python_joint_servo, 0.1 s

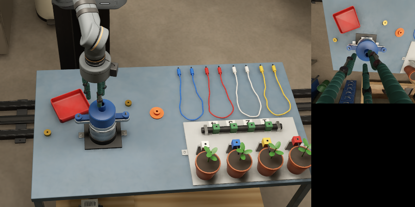R joints 16 -31 37 75 -23 81 -55, 627 71 241, 1 0 -100, -74 67 -1, 42. Torso joints 823. Camera 1650 99 1634, -58 10 -81, 7 99 7
arm.servo_j([0.276, -0.544, 0.638, 1.308, -0.403, 1.406, -0.962])
arm.gripper.move(0.042)
torso.move(0.823)

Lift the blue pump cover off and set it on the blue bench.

arm.servo_j([0.252, -0.545, 0.655, 1.302, -0.394, 1.392, -0.883])
